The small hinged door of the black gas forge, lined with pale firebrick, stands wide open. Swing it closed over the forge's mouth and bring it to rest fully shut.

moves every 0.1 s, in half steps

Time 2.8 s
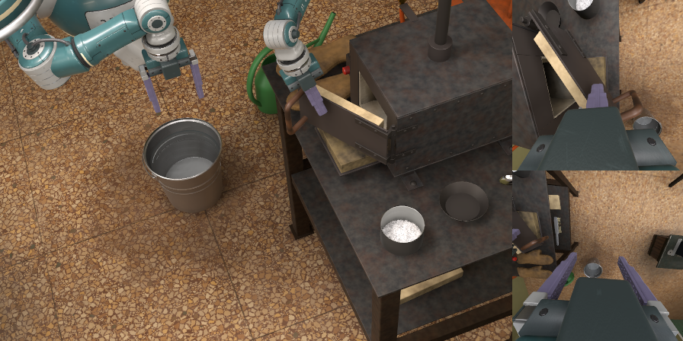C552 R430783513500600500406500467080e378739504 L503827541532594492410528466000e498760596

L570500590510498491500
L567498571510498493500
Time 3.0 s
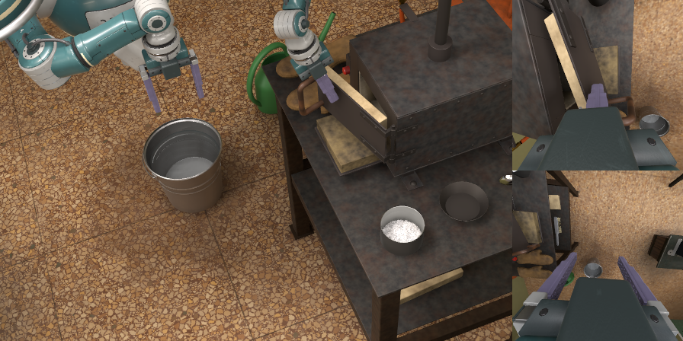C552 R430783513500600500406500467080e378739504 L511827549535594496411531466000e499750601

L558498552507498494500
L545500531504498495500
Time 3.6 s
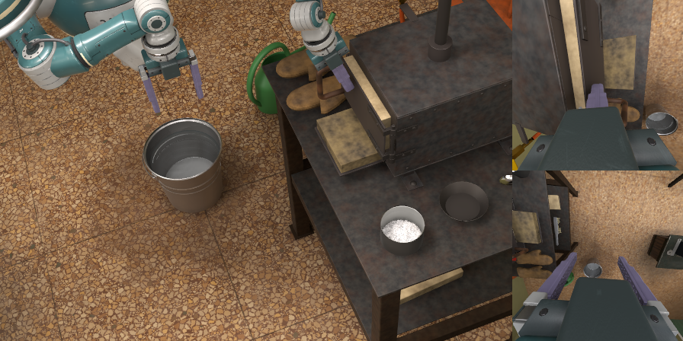C552 R430783513500600500406500467080e378739504 L518827555536593498412533467000e499741604

L511498505502498496540
L496490498502498495540
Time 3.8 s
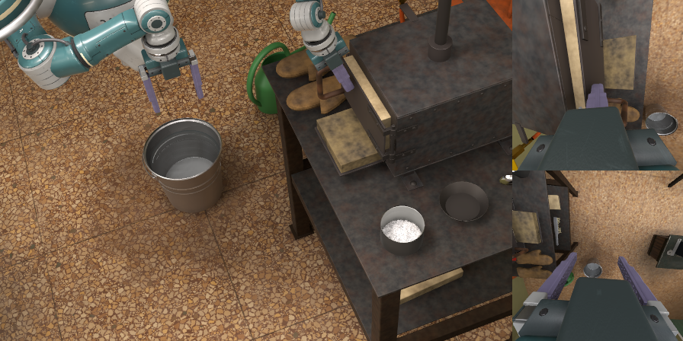C552 R430783513500600500406500467080e378739504 L518827555536593498412533466000e499742604

L476478489502500496540
L455450473501500498540
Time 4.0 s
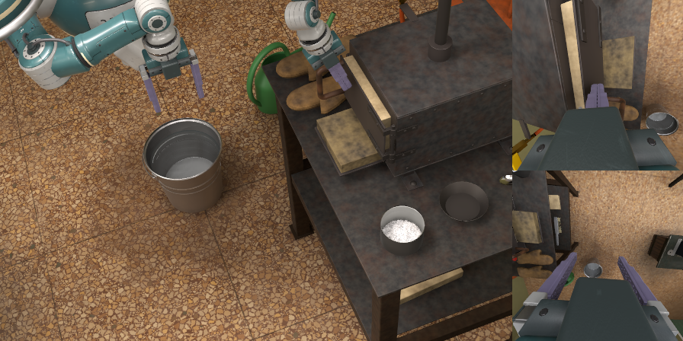C552 R430783513500600500406500467080e378739504 L516824554537593499412535466004e499742603

L443428466500500500540
L446410465500500500540
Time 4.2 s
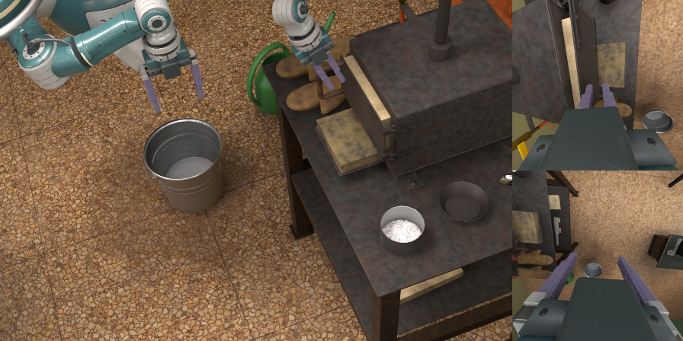C552 R430783513500600500406500467080e378739504 L510816550537593498413535466022e499743603

L450410469500500500540
L460420471502500501540
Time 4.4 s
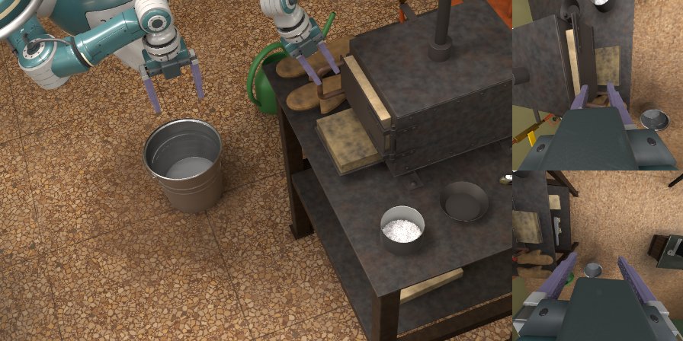C552 R430783513500600500406500467080e378739504 L505807547538593498413535466040e500745601

L470438478502500501540
L483464488502500501536
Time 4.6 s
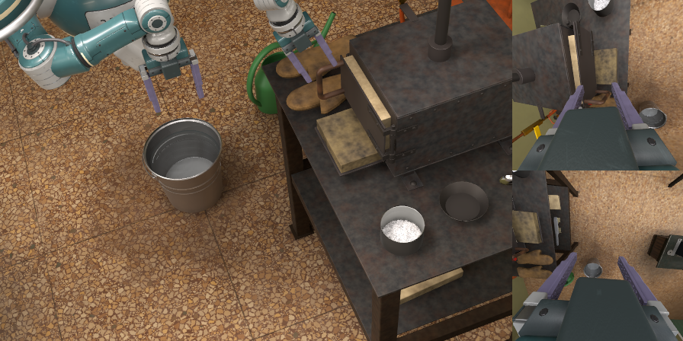C552 R430783513500600500406500467080e378739504 L503802546537593499412535466054e500749598

L493486495
hold
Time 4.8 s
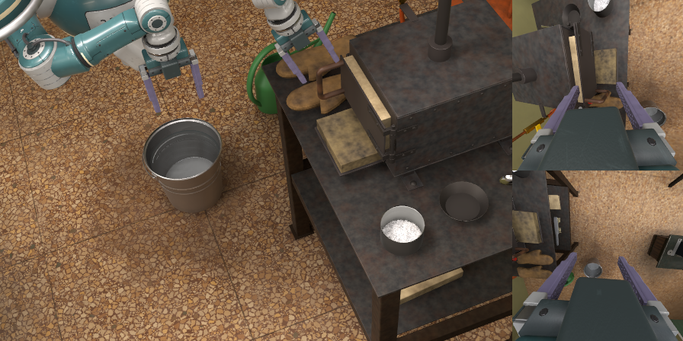C552 R430783513500600500406500467080e378739504 L502800545537593499412535466076e500751597

hold
hold
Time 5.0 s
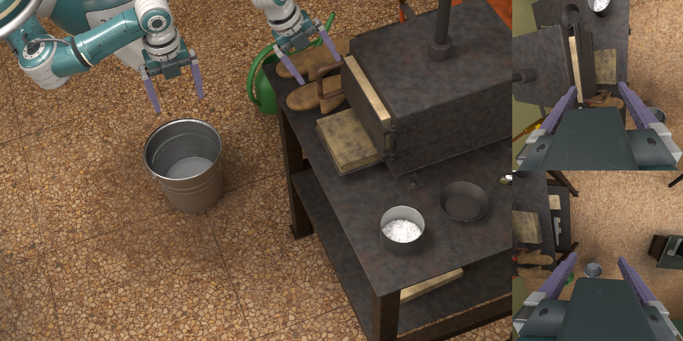C552 R430783513500600500406500467080e378739504 L502800545537593499412535467080e500751597

hold
hold
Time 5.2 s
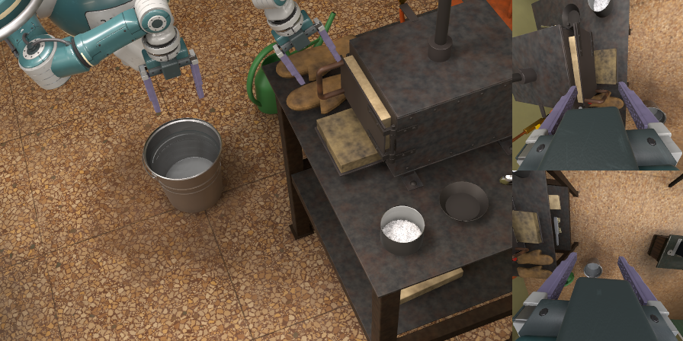C552 R430783513500600500406500467080e378739504 L502800545537593499412535467080e500751597

hold
hold
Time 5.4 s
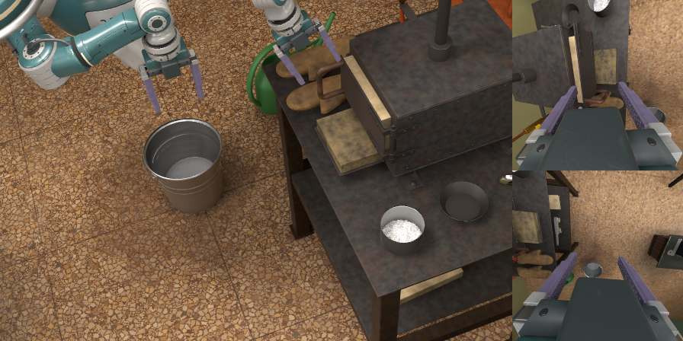C552 R430783513500600500406500467080e378739504 L502800545537593499412535467080e500751597

hold
hold
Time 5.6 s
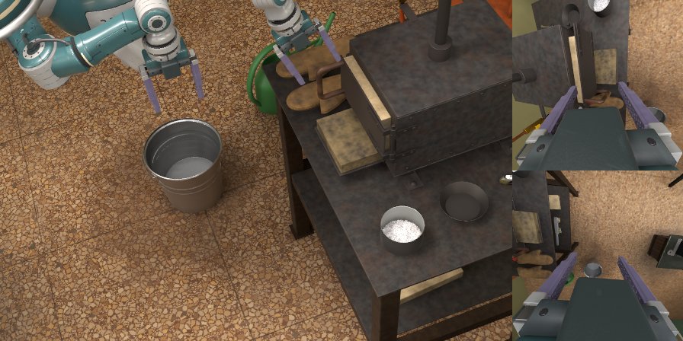C552 R430783513500600500406500467080e378739504 L502800545537593499412535467080e500751597

hold
hold
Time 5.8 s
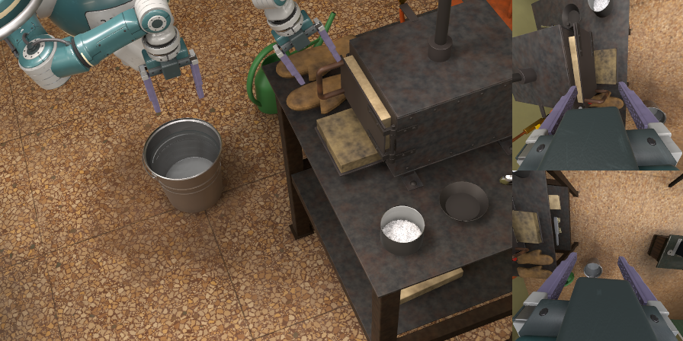C552 R430783513500600500406500467080e378739504 L502800545537593499412535467080e500751597

hold
hold
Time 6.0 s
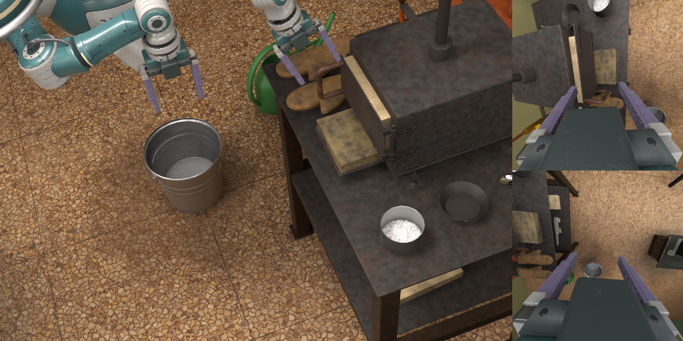C552 R430783513500600500406500467080e378739504 L502800545537593499412535467080e500751597

hold
hold
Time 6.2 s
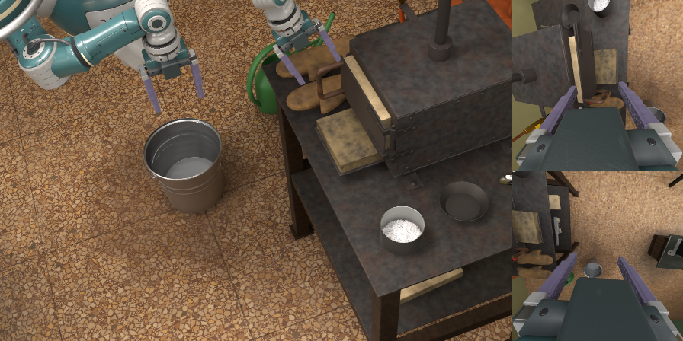C552 R430783513500600500406500467080e378739504 L502800545537593499412535467080e500751597

done
